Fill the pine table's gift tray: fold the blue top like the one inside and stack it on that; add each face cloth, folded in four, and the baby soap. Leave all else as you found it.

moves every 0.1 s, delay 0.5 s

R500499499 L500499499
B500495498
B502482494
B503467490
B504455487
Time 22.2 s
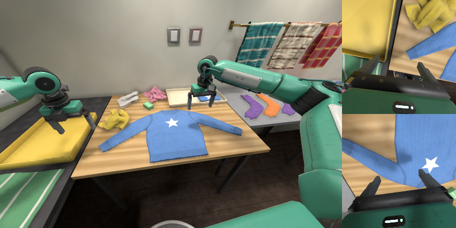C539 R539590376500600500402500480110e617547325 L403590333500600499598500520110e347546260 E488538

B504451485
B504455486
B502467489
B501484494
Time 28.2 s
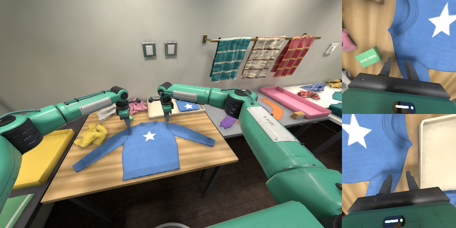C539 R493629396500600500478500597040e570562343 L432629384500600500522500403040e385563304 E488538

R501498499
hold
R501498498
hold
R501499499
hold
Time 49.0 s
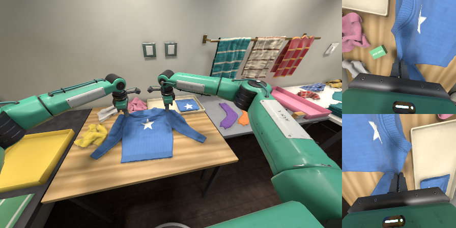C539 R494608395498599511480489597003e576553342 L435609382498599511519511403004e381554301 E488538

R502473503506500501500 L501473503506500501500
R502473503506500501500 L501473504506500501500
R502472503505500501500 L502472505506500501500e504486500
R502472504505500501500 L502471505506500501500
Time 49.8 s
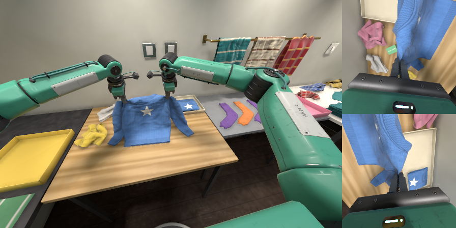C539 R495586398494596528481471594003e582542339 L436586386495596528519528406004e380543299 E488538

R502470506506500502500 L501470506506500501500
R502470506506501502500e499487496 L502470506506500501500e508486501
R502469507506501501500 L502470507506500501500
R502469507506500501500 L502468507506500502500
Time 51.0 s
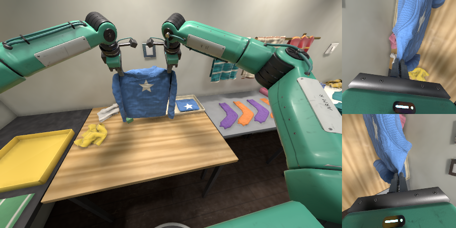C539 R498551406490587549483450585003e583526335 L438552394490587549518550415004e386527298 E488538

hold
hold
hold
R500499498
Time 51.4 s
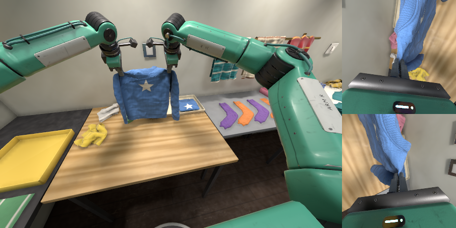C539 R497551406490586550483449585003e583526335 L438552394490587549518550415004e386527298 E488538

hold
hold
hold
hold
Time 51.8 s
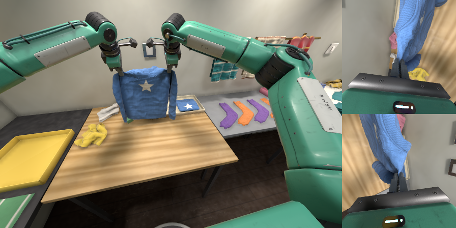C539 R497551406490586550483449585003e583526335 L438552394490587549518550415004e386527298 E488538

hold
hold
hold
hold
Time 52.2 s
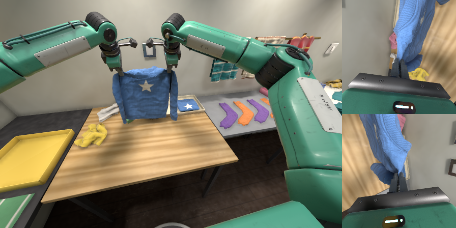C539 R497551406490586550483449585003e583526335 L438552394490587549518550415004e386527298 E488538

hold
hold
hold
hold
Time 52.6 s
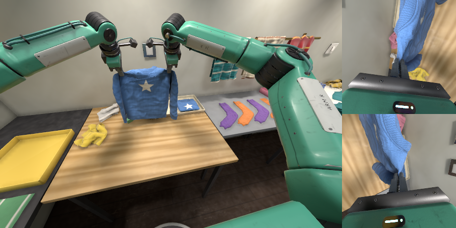C539 R497551406490586550483450585003e583526335 L438552394490587549518550415004e386527298 E488538

hold
hold
hold
hold
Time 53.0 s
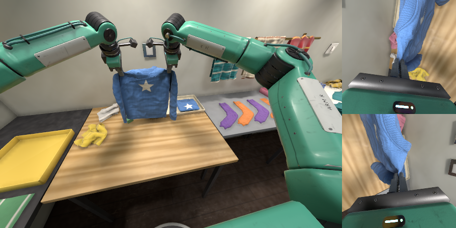C539 R497551406490586550483450585003e583526335 L438552394490587549518550415004e386527298 E488538

hold
hold
hold
hold
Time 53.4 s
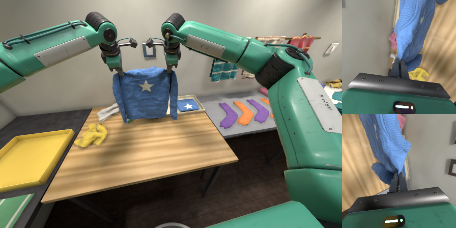C539 R497551406490586550483450585003e583526335 L438552394490587549518550415004e386527298 E488538

hold
hold
hold
hold
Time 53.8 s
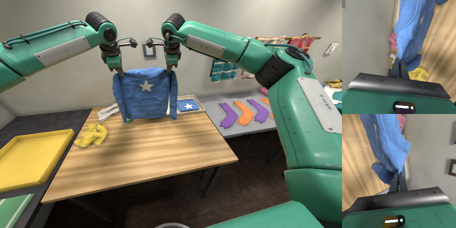C539 R497551406490586550483450585003e583526335 L438552394490587549518550415004e386527298 E488538

hold
hold
hold
hold
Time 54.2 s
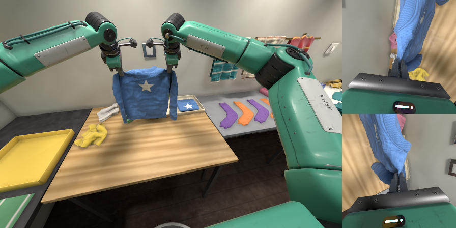C539 R497551406490586550483450585003e583526335 L438552394490587549518550415004e386527298 E488538

hold
hold
hold
hold
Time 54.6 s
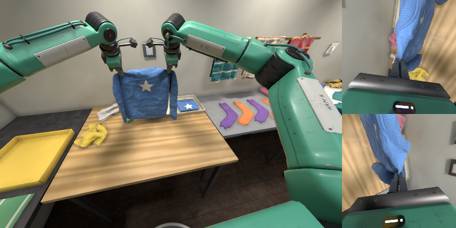C539 R497551406490586550483450585003e583526335 L438552394490587549518550415004e386527298 E488538

hold
hold
R501504499 L500504499
R501509498 L500509498
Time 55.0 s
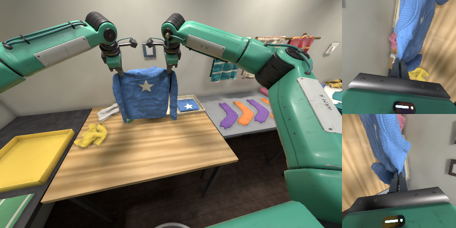C539 R497551406490586550483450585003e583526335 L438552394490587549518550415004e386527298 E488538

R501512498 L500511498
R501511498500500500500 L500511497
R502511497 L500511496
R502512496 L500512496e497504500
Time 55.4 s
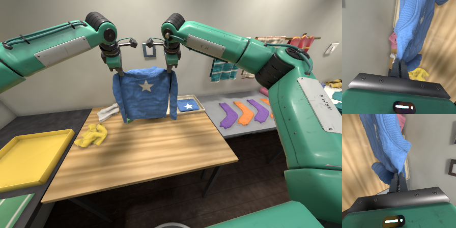C539 R497552406490586550483449585003e583526335 L438552394490587549518550415004e386527298 E488538

R501512496 L499512496
R501513495 L500512496
R501513495501500500500 L500513495501501501500
R502513494 L501514493
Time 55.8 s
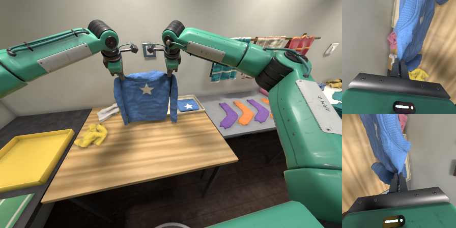C539 R498557406490586549483450585003e584529335 L438557394490587549518550415004e385530298 E488538

R502514491502500501500 L501514490502500500500
R502515488502500501500 L501514489
R503515486502500500500 L503515487502500500500
R503515485502500500500 L503515485502500501500
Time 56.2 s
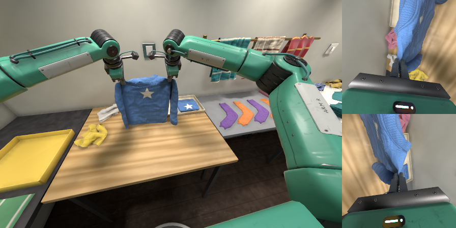C539 R498563404490586550483450585003e586531336 L438564392490586549517550415004e383532297 E488538

R504515484502500500500 L503515483502500501500
R504516482 L504515482502500501500
R504516481502500501500 L504516481502500500500e493504495
R504516480 L504517480502500500500
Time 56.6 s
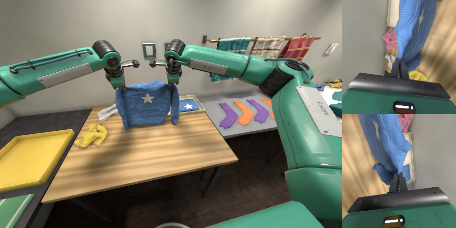C539 R499570400489585552484447583003e590534335 L439570389490585551517552416004e379535296 E488538

R505516479502500500500 L504516479
R504517478502500500500e507504498 L504517479501500500500
R504517478502500500500 L505517478502500501500
R505516478 L504517478502500501500
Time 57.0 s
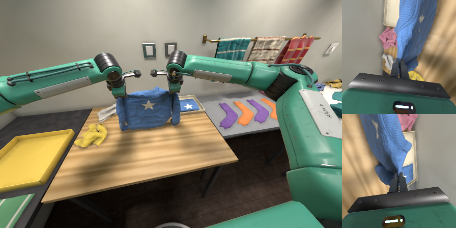C539 R501578394489584554484445582003e595537335 L440578382489583554516555418004e375538293 E488538

R505517478501500500500 L505516478502500500500
R504517478502500501500 L505517478502500500500
R504516479502500501500 L504517479
R504516479502500500500 L504516479502500501500
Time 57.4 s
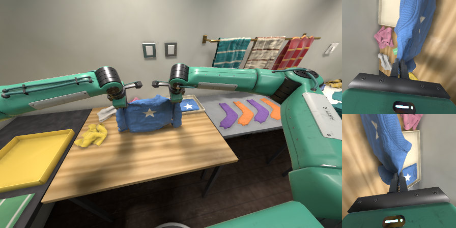C539 R502585385489582557484442580003e599540333 L442586373489582556516557419004e371540291 E488538

R504516480502500500500 L504516480
R504516481502500500500 L504516481502499500500e499507500
R504517482 L504516482502499500500e499506500
R504517482502500500500 L504517482502500501500
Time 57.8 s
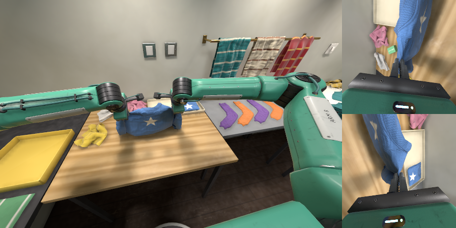C539 R504592377488580558484441579003e603543332 L444592365489580558516559421004e368544289 E488538

R504517482 L504517482
R504517481502500501500e502507500 L503518481501500500500
R504517481 L503518481502500500500
R504518481502500500500 L504518481502500501500
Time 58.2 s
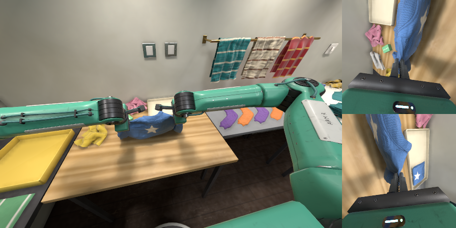C539 R506600367488579561485438577003e605547332 L446601355488579561516562423004e367547288 E488538

R504518481502500500500 L504518481502500501500
R503518481502500500500 L504518482502500500500
R503518481502500500500 L503518482502500500500
R503518482 L503518481502500501500
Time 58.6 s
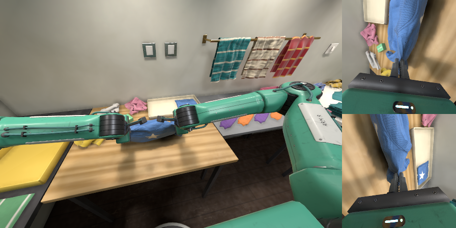C539 R507608360487577563485436575003e606550332 L447608348488577562515564424004e366551288 E488538

R504517482502500501500 L504517481502500501500e503510505
R504516482 L504516482
R504515483502500500500 L504515483502500500500
R503514484502500500500 L504515484
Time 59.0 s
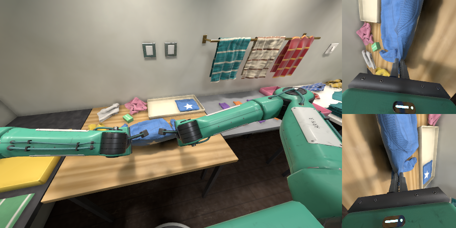C539 R509616352487575565485434574003e606555333 L449617340487575565515566426004e366556289 E488538

R503514485502501500500e496510503 L503514485502500501500
R503512485502500500500 L503512485502500501500
R503510486502500500500 L503511486502500500500
R503510487 L502509487502500500500
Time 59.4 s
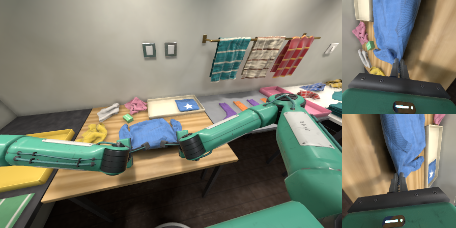C539 R510624344486573567486432572003e605562333 L450624332487574566514568428004e367561290 E488538

R503508488501500500500 L502508488
R502506489 L502507489
R502506490 L502506490
R502505491 L502505490
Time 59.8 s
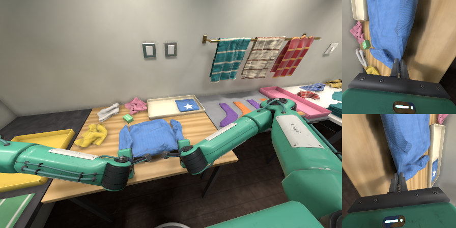C539 R511630338486571569486430570003e603567334 L452631326487572568514570430004e369568292 E488538

R502504491 L502504491
R501503492 L501503493
R501502495 L501502495
hold
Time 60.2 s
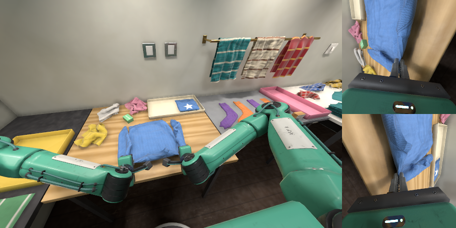C539 R512634333486571569486429569003e601572334 L452634321487571569514571431004e371572292 E488538

hold
hold
hold
hold
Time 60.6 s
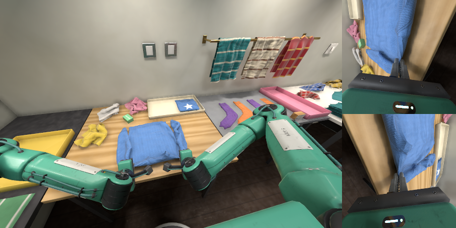C539 R513636330486571569486429569003e600575335 L453636318487571569514571431004e371575293 E488538

R500498499500500501510 L500498499500500500510
R500498498500500501519 L500498498500500500518
R501497497 L500497498
R501496497500500499506 L501496497500500500506
R500495495497500499500 L501494494497500500500e501492502
R500494493495500499506 L502493492494500499506
R501495495496500499500 L503491490493500498500
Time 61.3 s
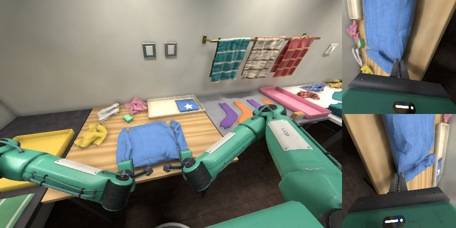C539 R513636330486571569486429569009e601575334 L453636318487571569514571430012e372576293 E488538

L502490488493500499500
L501493492
L501497497499500500500
hold
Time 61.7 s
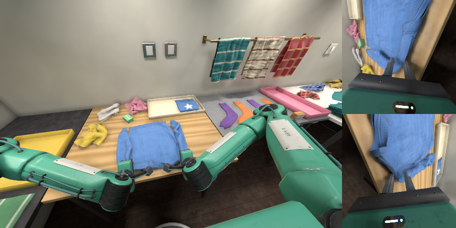C539 R513635329486571569486430570028e600574334 L453635317487571569514570430028e372574293 E488538

hold
hold
hold
R500491504497496496503 L497492504497500499503
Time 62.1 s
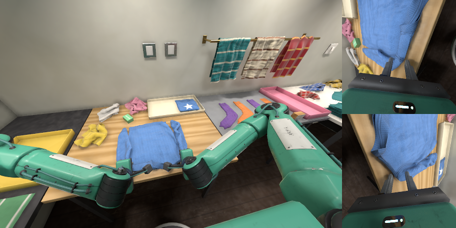C539 R514634328487575565485433573034e601573335 L454631313488578561515562423034e371571293 E488538

R500483509494491492505 L494485509493499498506
R500480511492489491500e514463497 L492481511492499498500
R501481511492488491503 L493482511493500498500
R500482512492488491500 L492484513493500498500
R500485513492489491500 L492486514493500499505
R499489515493489491500 L492490515493500499500
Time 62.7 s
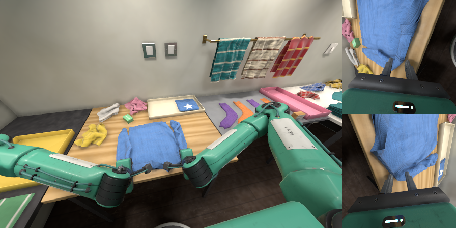C539 R514632328487576564482435574037e601571334 L454630313488579560515561422037e370570292 E488538

R499493516493489491504 L492493515492500498500
R499496516494487493500 L491496516493500498500e494491493
R498498516495485495500e503494497 L490499517494500498500e496494495
R499500517496485495500e504495498 L491500518494499499500
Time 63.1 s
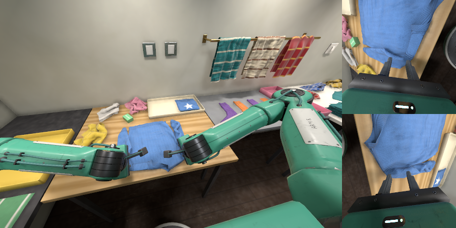C539 R514624334488585552460448576042e607556332 L450622319490586550518551416040e365561288 E488538

R499500518496484496503 L490500518494499499500
R498499519496484496500 L490499520494499498500
R498499520496484496500 L490499520494499498500
R497499521497484495500 L489500522495499499500
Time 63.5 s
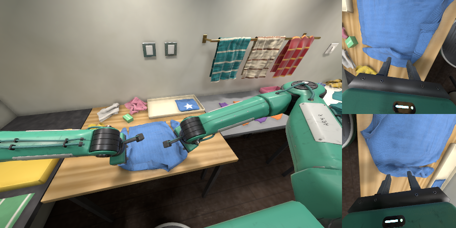C539 R513621340491591541444461573046e608549331 L447619325492591541518541411045e362557284 E488538

R497500521497484495503 L489501523495499499500
R497500522496485496500 L489501523494499498500
R497500523496485496500 L488501524494499498500
R496500523496484495500 L487501525494499499500
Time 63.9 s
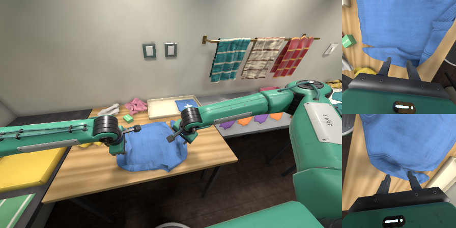C539 R513622349488594531424471558049e610548330 L442621335494595530521531407045e361558283 E488538

R496501524496484495503 L488502526494499499500
R496501526496484496500 L488502528495499499500
R496501527496484496500e481501508 L487503528495499499500e511501513
R496501527497484495500 L487503528494500498500e515501515
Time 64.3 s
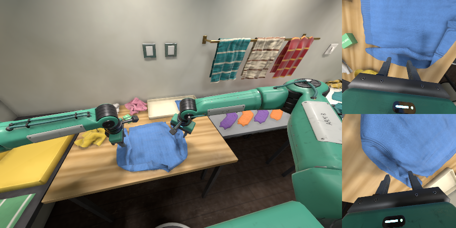C539 R511622359488597523410480539052e608547331 L438622345496598521523522405045e362558284 E488538

R495501527497484495503 L486504530494499498500
R495502528496485496500 L486505531495499499500
R495503530496485496500 L487506529495499499500
R495503531496484495500 L492503517
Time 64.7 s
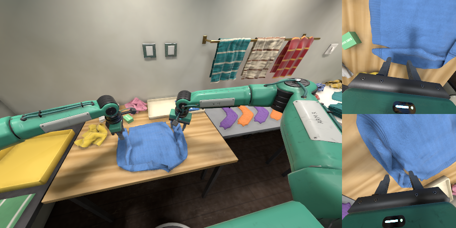C539 R510623370491599514402488518055e602548334 L432623357497599512524512404045e365559288 E488538

R495502528497485496500 L497500504
R496501516499491498500
R499499504500497499500
hold
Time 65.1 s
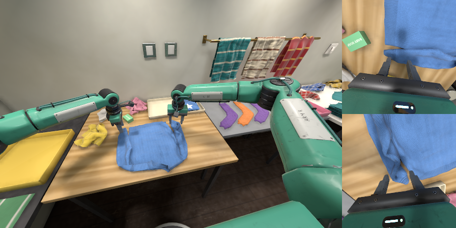C539 R508623382495600506400495494058e593549338 L427624370500600502526502403045e372560294 E488538

hold
R500510503 L501509499
R499520506 L502519498
R499524506 L502522498
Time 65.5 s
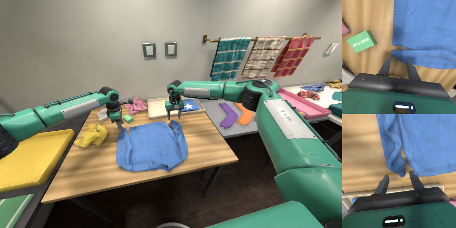C539 R506625394500600500403499475058e582552341 L424626375501600500526500403045e375561296 E488538

R499520505501500500500 L502518498500501500500e504507503
R500516502 L501514498500501501500
R500512501 L501512498
R500509501 L501511499
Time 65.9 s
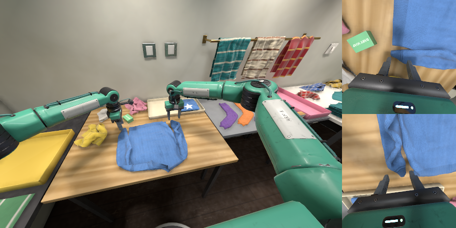C539 R505625394500600500403500474058e581553341 L424626375500600500526500403045e375562296 E488538

R500508500 L500510499
R500506499 L500507499
R501503499 L500504499
hold
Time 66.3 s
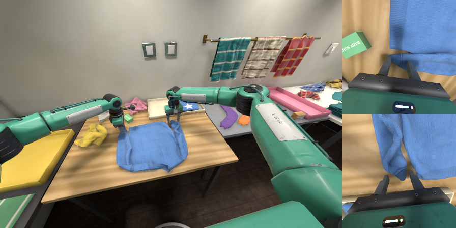C539 R505636397500600500403500474058e578558342 L425635374500600500525500403045e376565297 E488538

hold
R500500499500500500489 L500503499499500500490
hold
hold
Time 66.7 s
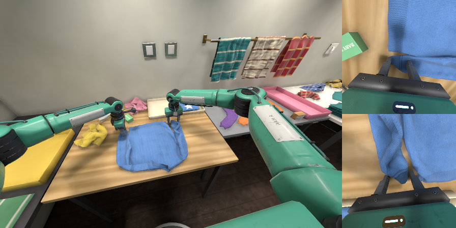C539 R505639397500600500403500475058e577560342 L425640374500600500525500403045e376567297 E488538

hold
R500500500500500500488 L500503498500500500490
L500503498500500500490
hold
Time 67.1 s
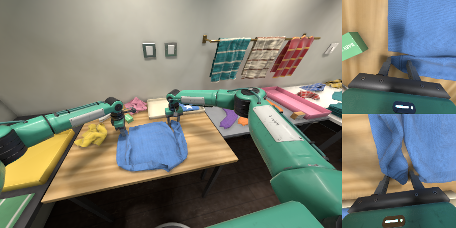C539 R505640397500600500403500475053e577560342 L425640375500600500525500403039e376568297 E488538

hold
R501499500501500500490 L500503498499500500490
R501499500501500500490 L500503498499500500490
R500500499500500500497
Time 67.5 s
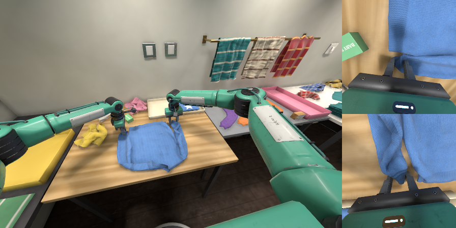C539 R505640397500600500403500475036e577560342 L425640375500600500525501403025e376568297 E488538

hold
hold
R500500499500500500490 L500503498499500500493
hold
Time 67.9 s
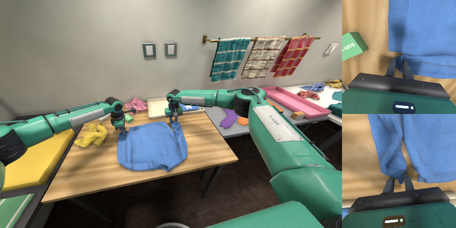C539 R505640397500600501403500475026e577560342 L425640375499600500525501403016e376568297 E488538

R500500499500500500497
hold
R500500500500500500495
R500500500500500500495
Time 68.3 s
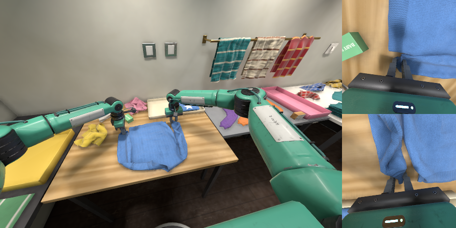C539 R505640397500600500403500475014e577560342 L425640375499600500525500403016e376568297 E488538

hold
hold
hold
hold
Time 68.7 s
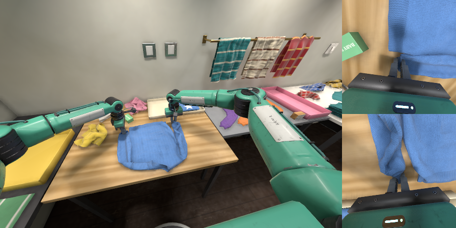C539 R505640397500600500403500475010e577560342 L425640375499600500525500403009e376568297 E488538

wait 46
R502489498501502500500 L500492497500498500500
R504479497501503500500 L499482496500497499500
R505475495500504500500e504484499 L497476494500496499495
R507478494500504500500e505488499 L496476493500496500500
R508481496500504500500e507492498 L495480492500496500500
R510486497500505500500 L494484492500496500500
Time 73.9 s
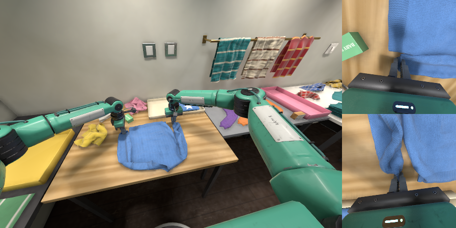C539 R505640397500600500403500475003e577560342 L425639375499600500526500403009e376568297 E488538

R513489496500508500500 L491488490500492500500
R518492496500513500500 L488490487500488500500e490493492
R524493497500515500500 L483491485500486500500
R528493498500516500500 L480491482500485500500
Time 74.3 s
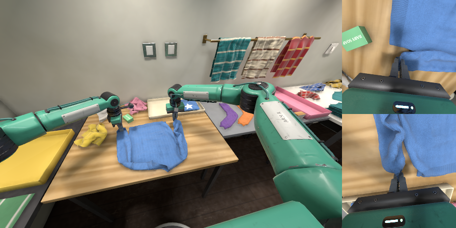C539 R508630396500600501402500481003e581554341 L424630372500600500531500405005e373564295 E488538

R530494498500516500500 L477493480499485500500
R531496498500515500500 L476494480499486500500
R531497498500515500500 L477496480500486500500
R529498497500515500500 L479497480500486500500
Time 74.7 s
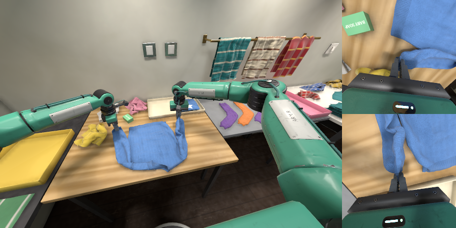C539 R513626395500600501400500493003e587551339 L420626368500600500542500409005e369560291 E488538

R526499495500514500500 L481498481500487500500
R524500494499513500500 L483500482500488500500e488498482
R522501494499513500500 L485501482500488500500
R521503493500513500500 L485502481500488500500
